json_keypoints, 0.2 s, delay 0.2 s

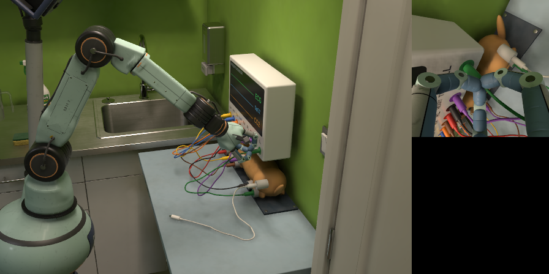R 604 -49 201, 71 14 -69, -70 15 -70, 1, tips 0 -7 129, 9 4 133, -9 4 132. Camera 130 -1302 887, 23 88 -43, 97 -25 -1
{"arm": {"points": [518.8, -65.4, 284.1, 611.7, -50.7, 208.8, 596.6, -47.5, 193.8], "thumb": [0.0, -7.1, 129.0], "index": [8.9, 3.8, 132.6], "middle": [-8.6, 4.0, 132.5]}}

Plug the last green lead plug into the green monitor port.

{"arm": {"points": [510.4, -64.8, 287.9, 612.7, -52.1, 221.9, 578.8, -44.9, 188.4], "thumb": [0.0, -22.7, 133.1], "index": [18.5, 10.5, 132.5], "middle": [-18.2, 10.6, 132.8]}}
